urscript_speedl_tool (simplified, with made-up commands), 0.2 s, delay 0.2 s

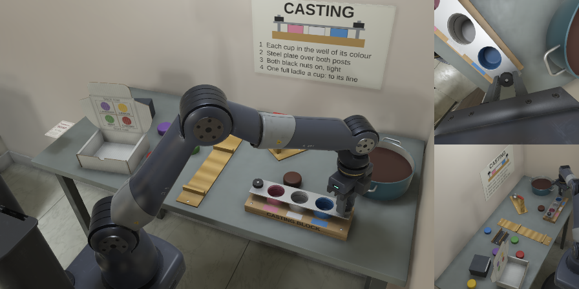R 249 754 657, -1 100 0, 77 0 64, 28. Base. Camera 824, -6 62 78, 99 10 0

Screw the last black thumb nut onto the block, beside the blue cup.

speedl(in_tool([0.000, 0.000, 0.000, -0.01, -0.02, 2.05]), a=5)
rq_move(214)
set_base([0.000, 0.000, 0.00])
